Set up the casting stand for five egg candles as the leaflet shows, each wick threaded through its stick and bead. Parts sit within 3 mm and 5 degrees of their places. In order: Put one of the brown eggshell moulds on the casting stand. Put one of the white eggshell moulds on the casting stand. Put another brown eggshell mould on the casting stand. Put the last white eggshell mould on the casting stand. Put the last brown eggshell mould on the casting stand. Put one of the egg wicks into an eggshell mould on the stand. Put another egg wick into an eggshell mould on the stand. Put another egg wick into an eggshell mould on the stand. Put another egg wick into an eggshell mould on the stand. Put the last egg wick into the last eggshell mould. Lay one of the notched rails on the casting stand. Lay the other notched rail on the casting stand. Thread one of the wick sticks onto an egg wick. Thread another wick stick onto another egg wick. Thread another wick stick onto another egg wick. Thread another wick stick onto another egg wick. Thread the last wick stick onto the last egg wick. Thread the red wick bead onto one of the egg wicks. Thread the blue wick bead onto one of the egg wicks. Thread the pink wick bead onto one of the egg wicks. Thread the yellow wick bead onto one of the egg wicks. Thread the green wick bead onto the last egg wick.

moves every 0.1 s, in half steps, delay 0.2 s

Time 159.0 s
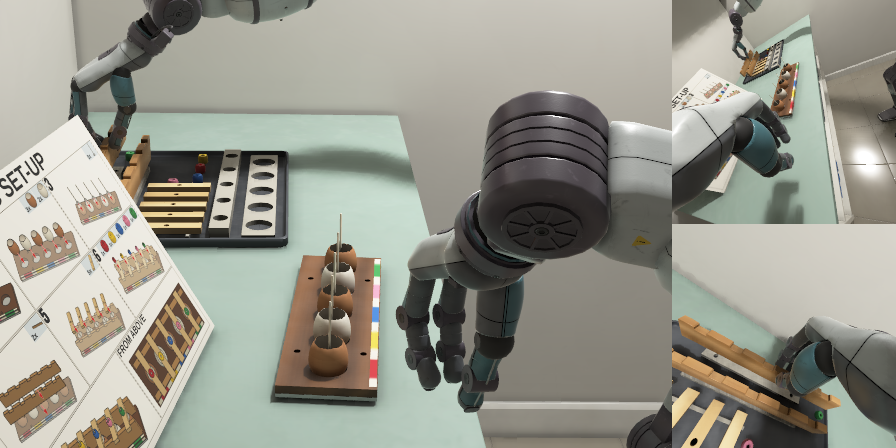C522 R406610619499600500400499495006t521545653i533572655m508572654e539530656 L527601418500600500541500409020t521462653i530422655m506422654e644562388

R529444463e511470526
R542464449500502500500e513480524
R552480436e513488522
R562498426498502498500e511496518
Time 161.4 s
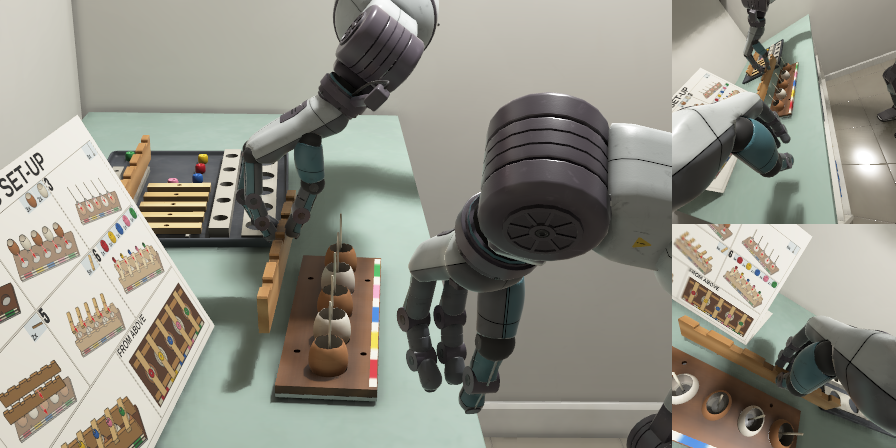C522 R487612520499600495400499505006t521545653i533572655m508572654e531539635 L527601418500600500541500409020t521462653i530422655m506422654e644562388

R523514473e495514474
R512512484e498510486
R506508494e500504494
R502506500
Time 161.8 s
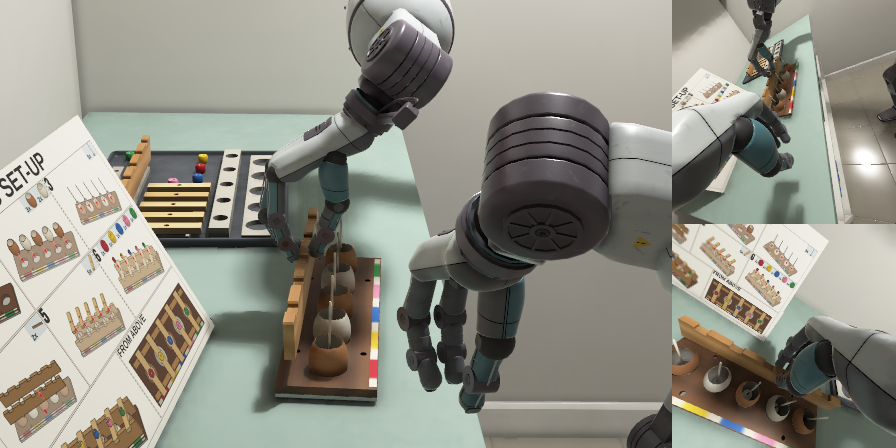C522 R493614513500600496400500505006t521545653i533572655m508572654e530542629 L527601418500600500541500409020t521462653i530422655m506422654e644562388

R500506500
hold
R500502500
hold
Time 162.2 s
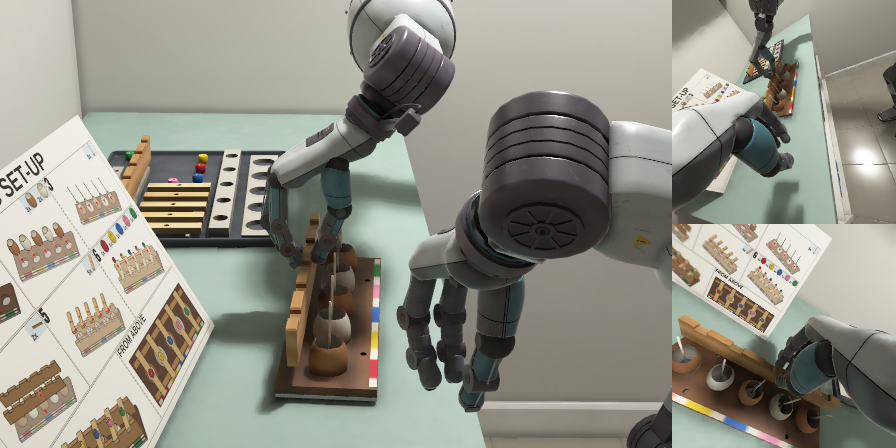C522 R493615513500600496400500505006t521545653i533572655m508572654e530543628 L527601418500600500541500409020t521462653i530422655m506422654e644562388

hold
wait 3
R500502500498502504500
R500508500498502506500
R502514500500500506500
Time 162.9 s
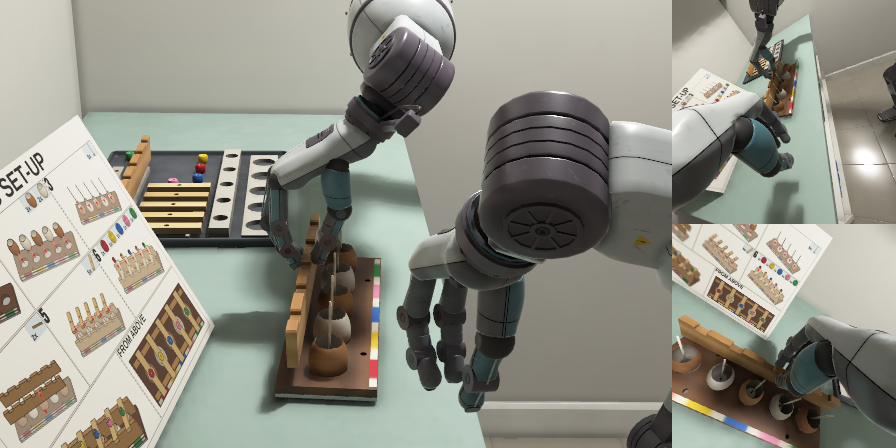C522 R493616513499600495400499505006t521545653i533572655m508572654e530543629 L527601418500600500541500409020t521462653i530422655m506422654e644562388

R500518500
R500518500
R500516500t502521493i498487495
R500510500
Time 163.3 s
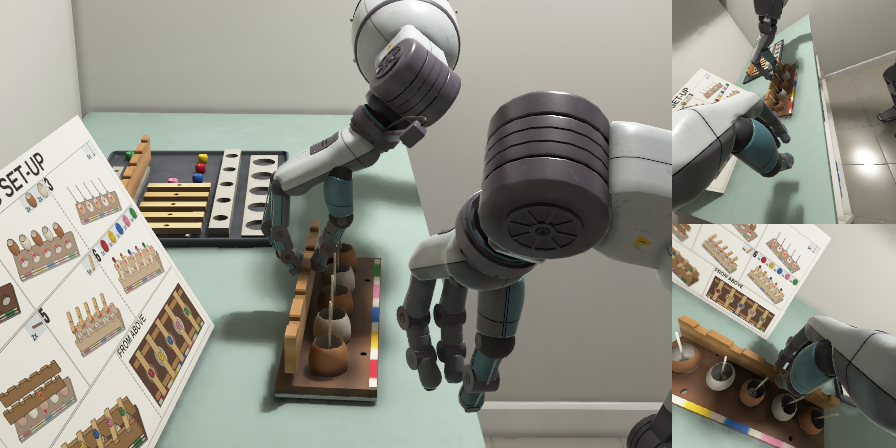C522 R493619513496600495400496505006t521545653i533572655m508572654e531546628 L527601418500600500541500409020t521462653i530422655m506422654e644562388

R500506500
hold
hold
hold
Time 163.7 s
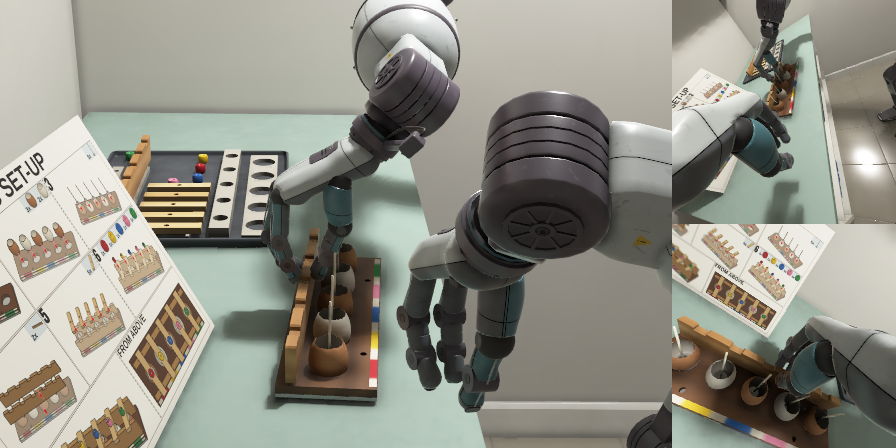C522 R493621513496600495400496505006t521545653i533572655m508572654e531546628 L527601418500600500541500409020t521462653i530422655m506422654e644562388

hold
R500504500t501511497i499494498m500495498
R500504500500498500500t501500500i500499500m500499500
Rt500499500i500501500m500501500
hold
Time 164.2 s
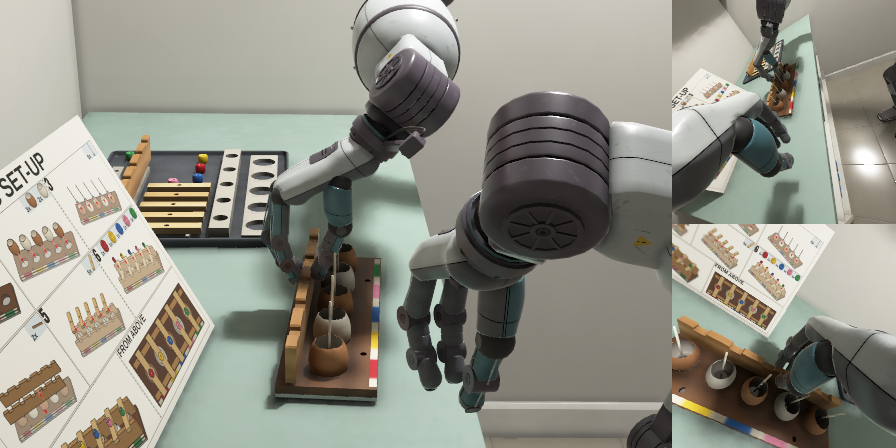C522 R493621513496600495400496505007t521544653i533572655m508572654e531546628 L527601418500600500541500409020t521462653i530422655m506422654e644562388

Rt500500499i500501500m500501500
Ri500501500m500501500
Rt500495500i500505500m500505500
R500498500t500493500i500506500m500507500
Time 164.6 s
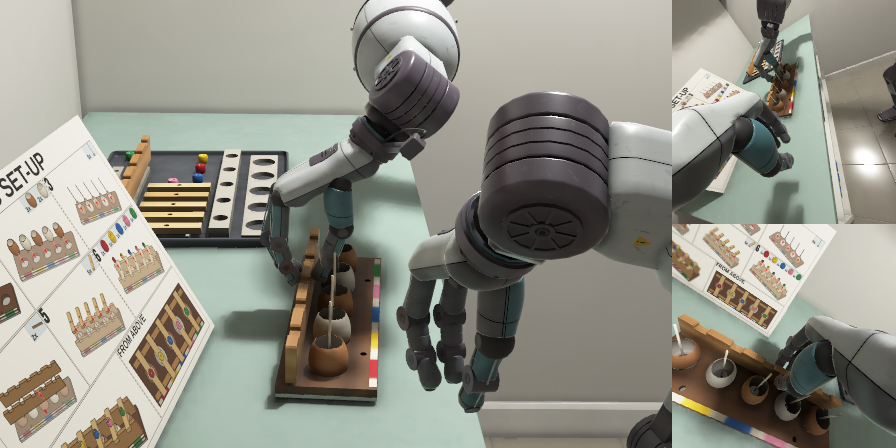C522 R493621513496600495400497504011t521542653i534574655m508574654e531547628 L527601418500600500541500409020t521462653i530422655m506422654e644562388

R500490500t500495500i500504500m500505500
R500482500500502500500m500501500
R498470504e496480506
R494462510500500500500m501499500e496474512
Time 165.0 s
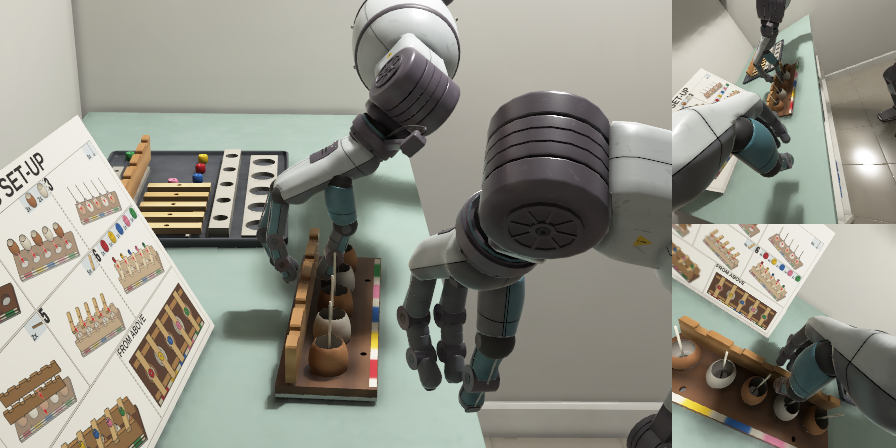C522 R493619513496600495400496505022t521537653i534579655m508580654e531546628 L527601418500600500541500409020t521462653i530422655m506422654e644562388

R483456522e499470524
R475460535e503472534
R464466553500498500500e509470548
R456476565e514474558
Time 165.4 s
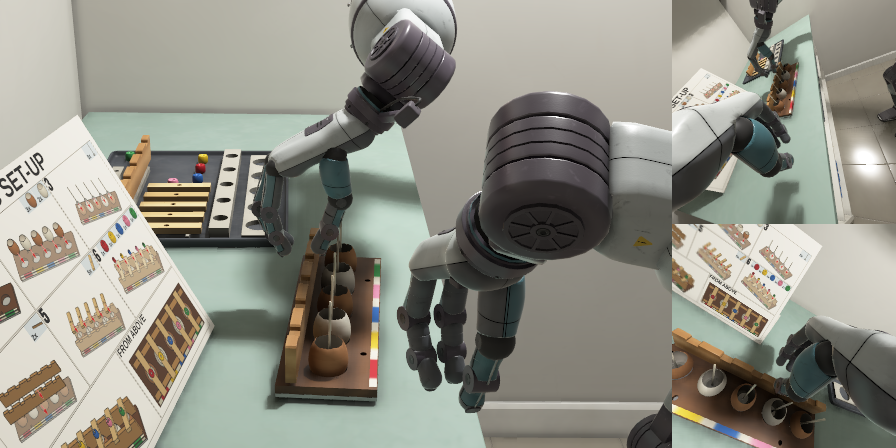C522 R489610517496600495400496505022t521537653i534579655m509579654e531540633 L527601418500600501541501409020t521462653i530422655m506422654e644562388

R446488578502498498500e520476563
R437498586e524480565
R435504590500498498500e528482565
R435506592500498498500e528484561
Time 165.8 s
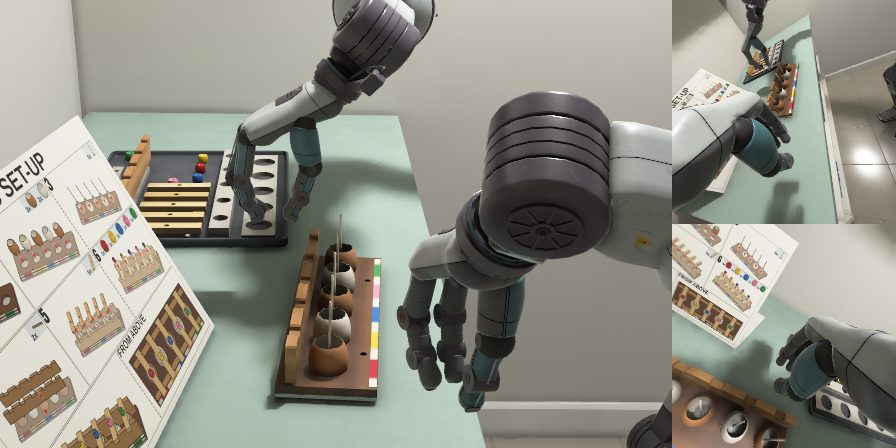C522 R478607534497600496400497503022t521537653i534579655m509579654e535534646 L527601418500600500541500409020t521462653i530422655m506422654e644562388

R435502592500498500500e528482555
R435504590502498500500e527484549
R435504590502498500500e525486543
R435506590500498500500e523488539
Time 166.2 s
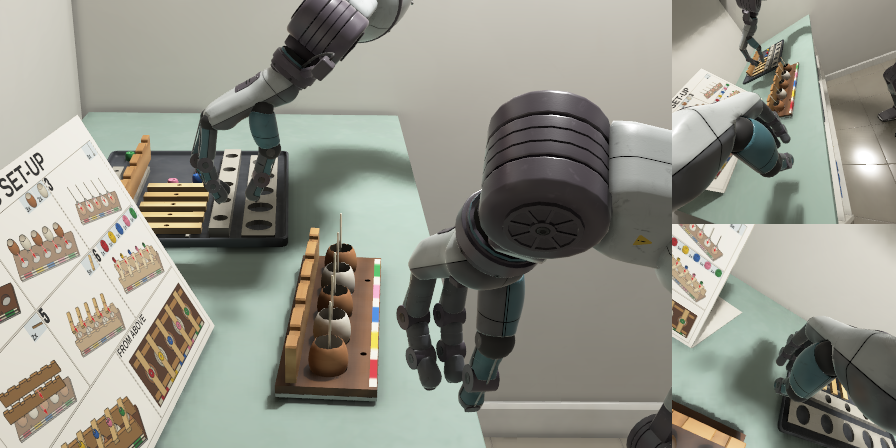C522 R464608554498600497400498501022t521537653i534579655m509579654e541531658 L527601418500600500541500409020t521462653i530422655m506422654e644562388

R435506592500498500500e521488535
R437506592502498500500e519488529
R437504590e515490524
R435504590500498500500e513492520
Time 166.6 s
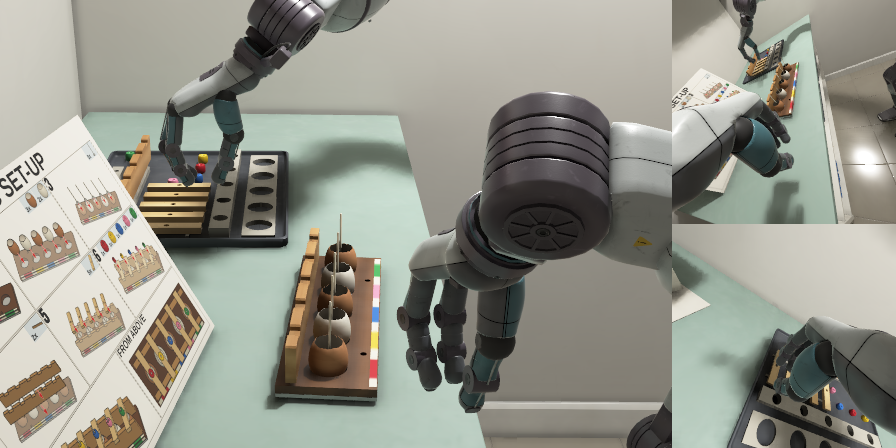C522 R450610574499600498400499500022t521537653i534579655m509579654e545528665 L527601418500600500541500409020t521462653i530422655m506422654e644562388

R437508590e510496514
R435502590502498502500e508494510
R435504590502498500500e504496504
R437506590502498500500e500498500
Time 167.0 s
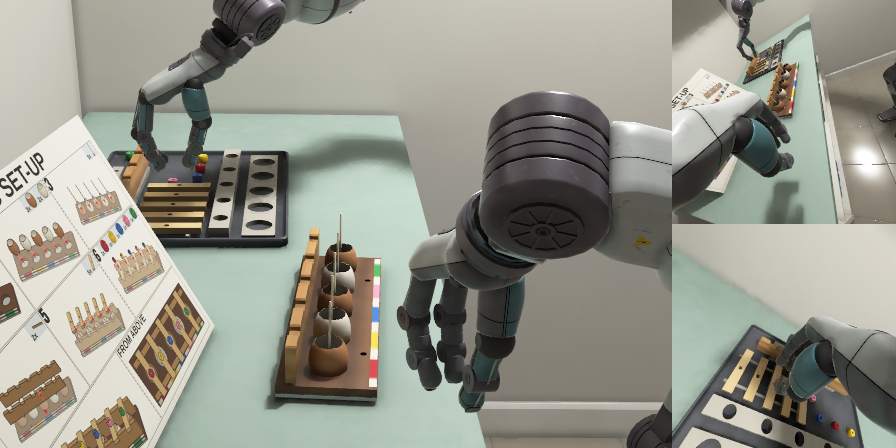C522 R435610593499600498400499498022t521537653i534579655m509579654e547526669 L527601418500600500541500409020t521462653i530422655m506422654e644562388

R439504584e496500496
R446504574500498500500e494502492
R458504561500498500500e494502492
R467502549
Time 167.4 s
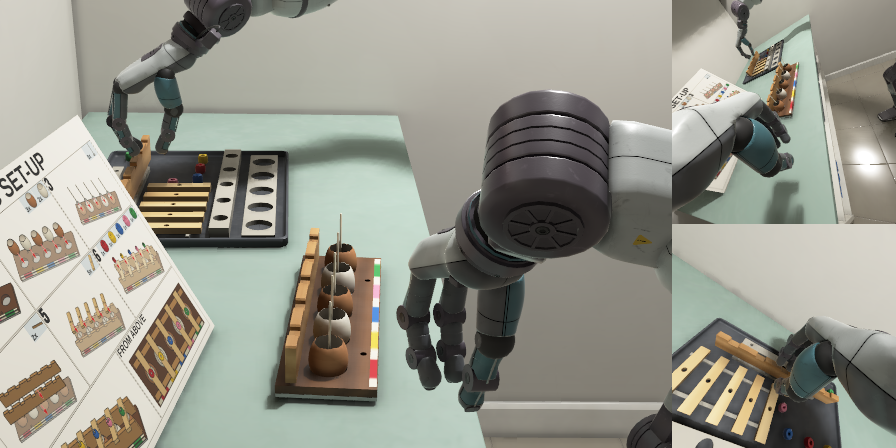C522 R422612612500600499400500496022t521537653i534579655m509579654e546526667 L527601418500600500541500409020t521462653i530422655m506422654e644562388

R477500531502500502500
R487502518
R494500508
hold
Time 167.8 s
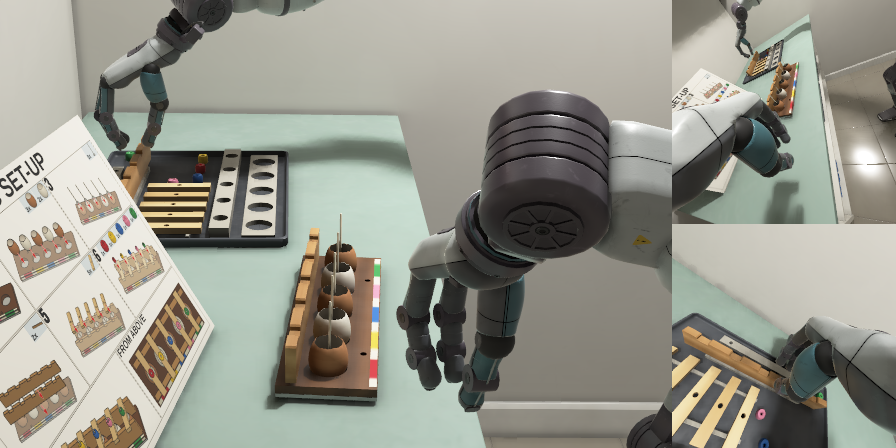C522 R417612620500600499400500496022t521537653i534579655m509579654e545527666 L527601418500600500541500409020t521462653i530422655m506422654e644562388

hold
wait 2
R500510500
R502522500500498500500
R502534500
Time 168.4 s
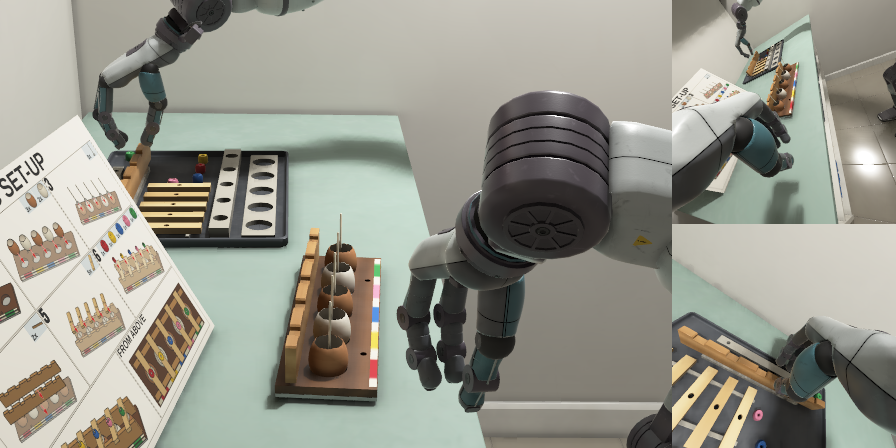C522 R417612620499600500400499496022t521537653i534579655m509579654e545527666 L527601418500600500541500409020t521462653i530422655m506422654e644562388

R500538500
R500530500
R500516500t500501500i500498500m500499500
R500508502t500504500i500494500m500495500
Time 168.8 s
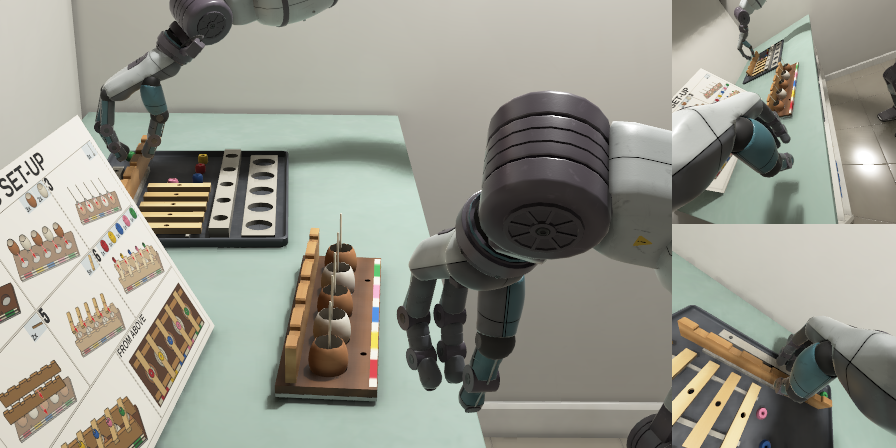C522 R417619620500600500400499495022t521537653i534579655m509579654e545531664 L527601418500600500541500409020t521462653i530422655m506422654e644562388

hold
R502502500t500504500i500494499m500495500
Rt500503500i500494499m500495500
Rt500503500i500495500m500495500
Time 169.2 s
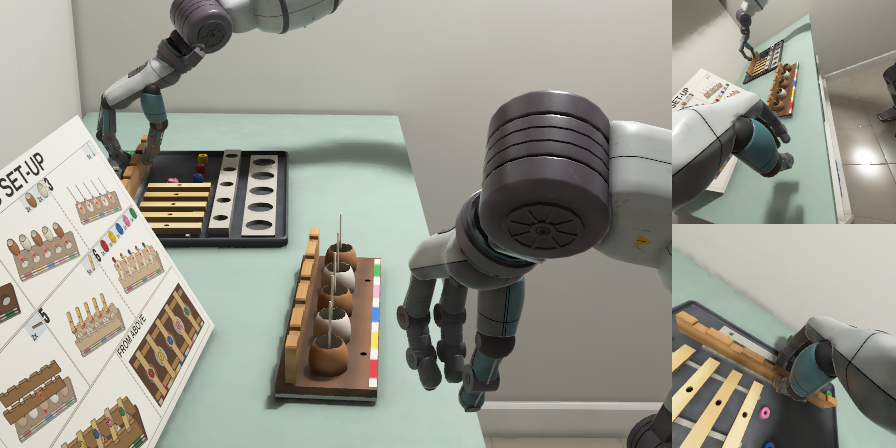C522 R417621620499600500400499495013t522540653i534574655m509574654e545531664 L527601418500600500541500409020t521462653i530422655m506422654e644562388

Rt500499500i500501500m500495500
Rt500504499i499499499m499499499
Rt501514496i499495498m499496497
Rt502523492i498490496m499492495
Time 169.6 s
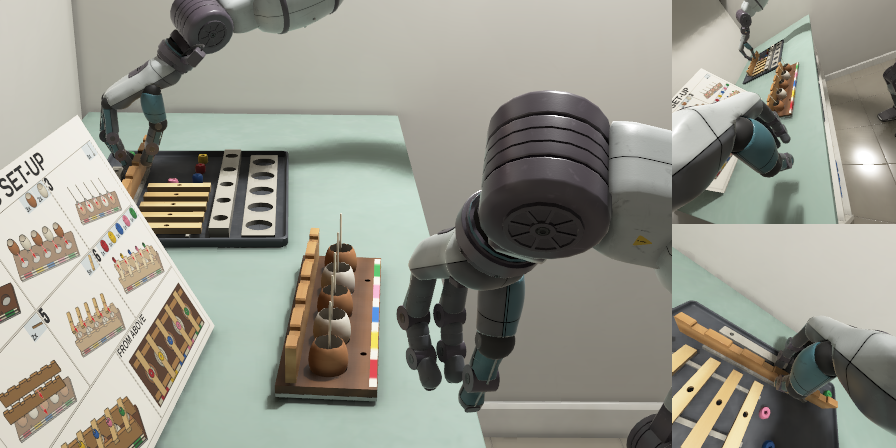C522 R417621620499600500400499495010t521540653i534571655m510570655e545531664 L527601418500600500541500409020t521462653i530422655m506422654e644562388

Rt502522492i498489496m499490495
Rm499489495
R500492500i498489496
R500482500
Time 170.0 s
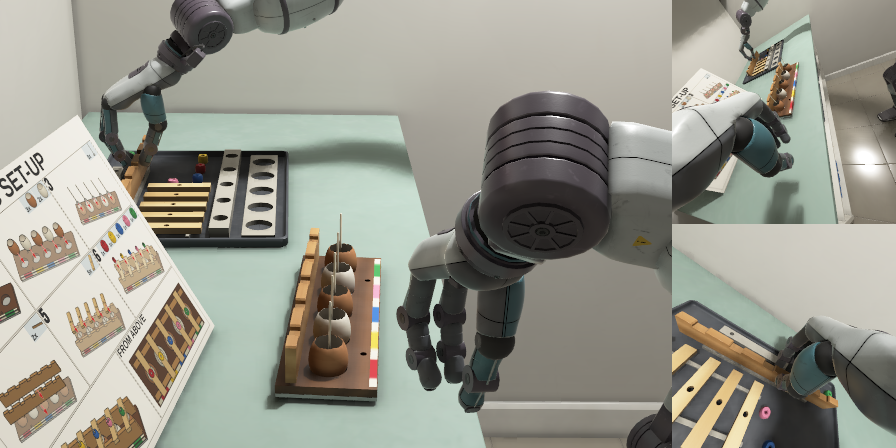C522 R417621620499600500400499495006t521544652i533570654m509571654e545531664 L527601418500600500541500409020t521462653i530422655m506422654e644562388

R500464500
R504452500e504474514
R510442492e507468518
R521438483e511472522
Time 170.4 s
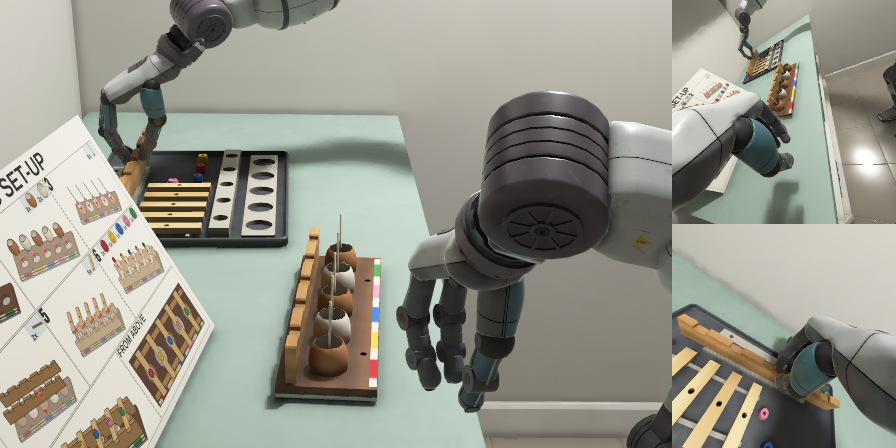C522 R417616620499600500400499495006t521544652i533571654m509570654e545528666 L527601418500600500541500409020t521462653i530422655m506422654e644562388

R533440471e517474527
R545452461e519478527
R560466448498502500500e519484527
R570478438e519490525
